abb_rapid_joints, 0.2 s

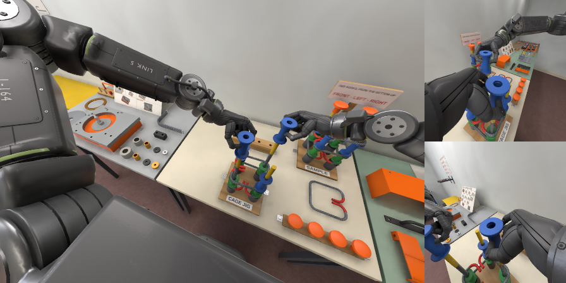R joints 98 55 -100 112 121 -31 30, 474 -48 330, -35 67 -65, 89 46 0, 10, tips 15 22 91, 15 53 92, 6 37 54, -9 35 48, -18 35 43. L joints 135 48 -141 129 -15 18 168, 374 42 330, -45 -53 -72, -76 64 0, 10, tips 14 -22 91, 15 -53 92, 5 -37 54, -8 -35 48, -19 -35 43. Torso joints 797. Base. Camera 123 30 642, 58 25 -78, 40 -92 0
T_ROB_R: MoveAbsJ [98.1,54.9,-99.9,112.2,120.7,-30.7,29.9], vmax, fine, tool0;
T_ROB_R: g_MoveTo 10.3;
T_ROB_R: Set_thumb [15.0,22.1,91.5];
T_ROB_R: Set_index [15.3,53.0,92.1];
T_ROB_R: Set_middle [5.5,37.0,54.4];
T_ROB_R: Set_ring [-8.7,35.4,48.4];
T_ROB_R: Set_little [-18.1,34.7,43.5];
T_ROB_L: MoveAbsJ [135.3,48.1,-140.7,128.6,-15.0,18.0,168.5], vmax, fine, tool0;
T_ROB_L: g_MoveTo 10.4;
T_ROB_L: Set_thumb [14.4,-22.4,91.0];
T_ROB_L: Set_index [14.8,-53.2,91.8];
T_ROB_L: Set_middle [5.4,-37.5,53.9];
T_ROB_L: Set_ring [-8.2,-35.4,48.4];
T_ROB_L: Set_little [-18.5,-34.7,43.5];
Set_torso [797.0];
Set_base [0.0,0.0,0.0];

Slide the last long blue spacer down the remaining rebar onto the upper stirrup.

T_ROB_R: MoveAbsJ [96.6,54.8,-100.4,112.1,119.9,-29.7,29.2], vmax, fine, tool0;
T_ROB_R: g_MoveTo 0.0;
T_ROB_R: Set_thumb [14.8,24.6,89.7];
T_ROB_R: Set_index [16.1,47.3,89.4];
T_ROB_R: Set_middle [5.5,37.1,54.3];
T_ROB_R: Set_ring [-8.9,35.6,48.4];
T_ROB_R: Set_little [-17.8,34.7,43.4];
T_ROB_L: MoveAbsJ [132.4,48.2,-140.6,128.5,-14.6,17.0,166.3], vmax, fine, tool0;
T_ROB_L: g_MoveTo 0.0;
T_ROB_L: Set_thumb [13.9,-24.3,89.6];
T_ROB_L: Set_index [15.7,-48.2,90.5];
T_ROB_L: Set_middle [5.5,-37.5,53.9];
T_ROB_L: Set_ring [-8.4,-34.7,49.1];
T_ROB_L: Set_little [-18.4,-34.7,43.4];
Set_base [-0.1,0.0,0.0];
